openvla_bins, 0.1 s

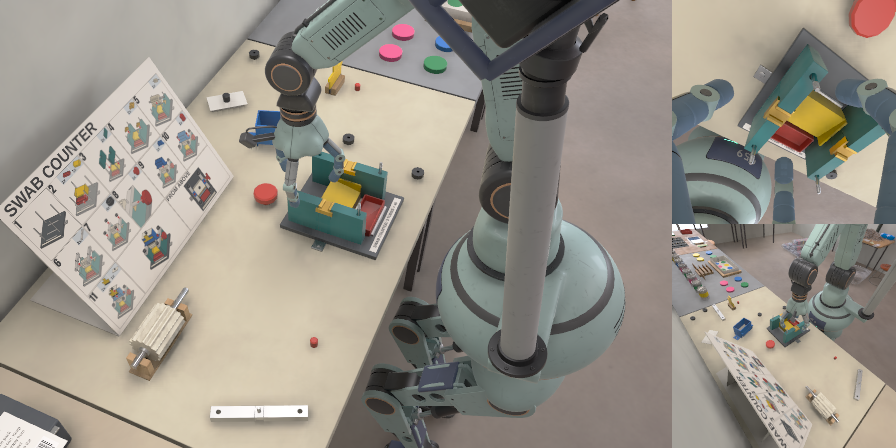R -57 -80 1186, 3 66 75, 31 -72 62, 88, tips 0 -51 147, 45 26 146, -45 26 147. Base. Camera 1013, 2 -64 -77

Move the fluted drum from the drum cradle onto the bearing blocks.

111 134 122 127 126 121 161 128 127 128 128 128 128 128 128 128 128 128 128
